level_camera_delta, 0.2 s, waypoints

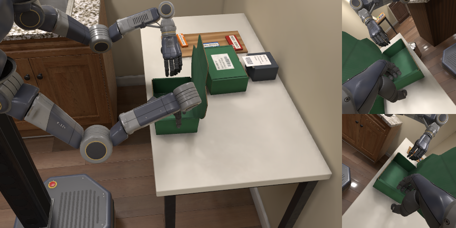R 24 860 837, 0 100 0, -9 0 100, 45, tips 15 17 125, 21 77 125, 4 77 125, -13 77 122, -28 80 109. L -14 861 1127, 0 100 0, -16 0 99, 45, tips 15 -17 125, 21 -77 125, 4 -77 125, -12 -78 121, -28 -79 109. Base. Camera 973, 0 71 71, 100 0 0

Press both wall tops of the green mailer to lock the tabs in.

R499500499500500500499t500501500i500501500m500500500r500500500l501500500 L499501500500499500501t500500500i500500500m500499501l500500500 B500500500
